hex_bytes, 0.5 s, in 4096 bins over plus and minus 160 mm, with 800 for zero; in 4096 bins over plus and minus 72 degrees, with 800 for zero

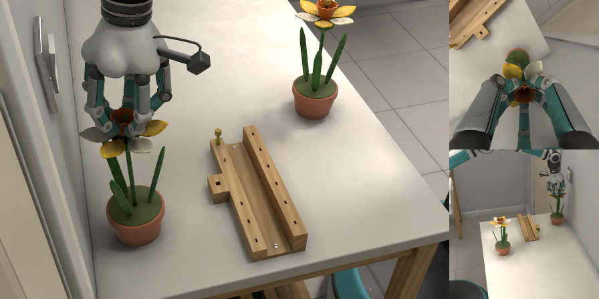R -136 466 566, -13 99 -9, -96 -15 -25, 22, tips 0 -20 146, 18 -6 146, 12 15 146, -11 15 147, -17 -6 147. Base. Camera 704, 0 68 74, 100 0 0

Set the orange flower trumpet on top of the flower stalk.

7FB7FE809800800800D6D8007708448AB7CE85283F8808347B388984076C7D3848800800800
